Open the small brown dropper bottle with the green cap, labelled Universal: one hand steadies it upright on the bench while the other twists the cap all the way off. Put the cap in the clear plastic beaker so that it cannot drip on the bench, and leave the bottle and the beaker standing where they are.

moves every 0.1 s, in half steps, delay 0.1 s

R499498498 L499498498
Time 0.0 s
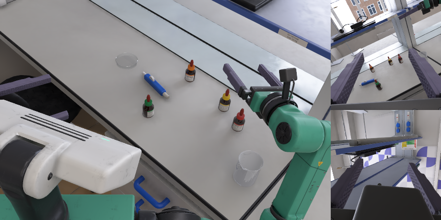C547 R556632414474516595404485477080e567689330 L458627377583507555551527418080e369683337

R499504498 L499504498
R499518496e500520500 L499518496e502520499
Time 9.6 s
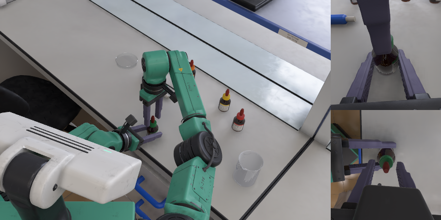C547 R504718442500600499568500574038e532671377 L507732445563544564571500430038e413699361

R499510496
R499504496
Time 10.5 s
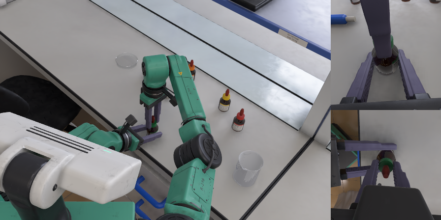C547 R504721442500600499568500574025e532673376 L507732445563544564571500430038e413699361

hold
R499498496500484500500
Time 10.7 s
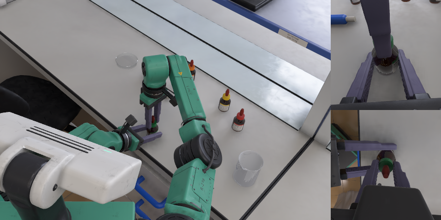C547 R504721442500600500568500574025e532673376 L507732445563544564571500430038e413699361

R499498496500464500500
R499498496500436500500
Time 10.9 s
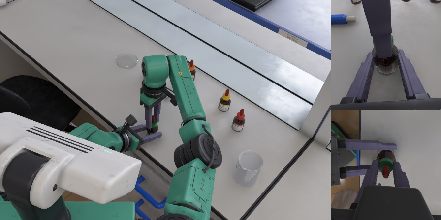C547 R504721442500600500562500578025e532673376 L507732445562544565572500430038e413700361

R499498496500414500500
R499498496500400500500e496498501
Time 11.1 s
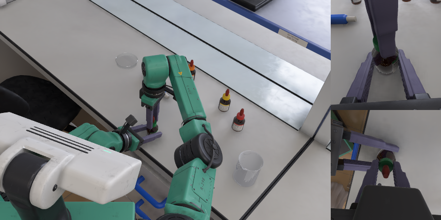C547 R504721442500600500539500592025e533672376 L507732445562544565572500430038e413700361

R499498496500394500500
R499498496500392500500
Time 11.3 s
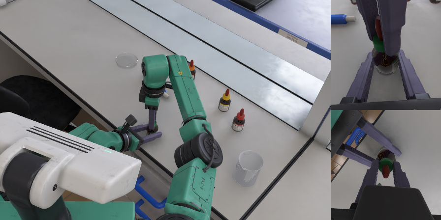C547 R504721442500600500502500600025e533672376 L507732445563544564571500430038e413699361

R499498496500392500500
R499498496500392500500
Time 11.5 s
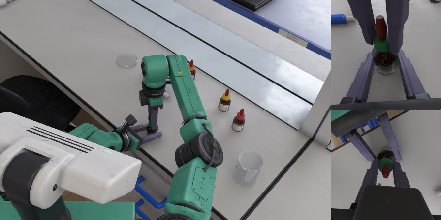C547 R504721442500600500463500593025e533672376 L507732445563544564571500430038e413699361

R499498496500392500500
R499498498500392500500
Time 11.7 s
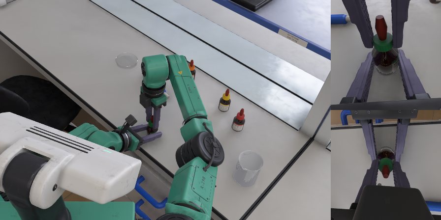C547 R504721442500600500429500571025e533671376 L507732445563544564571500430038e413699361

R499498498500392500500
R499498498500392500500
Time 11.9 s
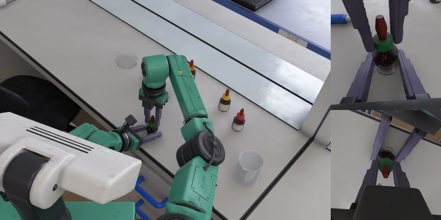C547 R504721442500600500407500537025e534670376 L507732445563544564571500430038e413699361

R499498496500392500500
R499498496500392500500
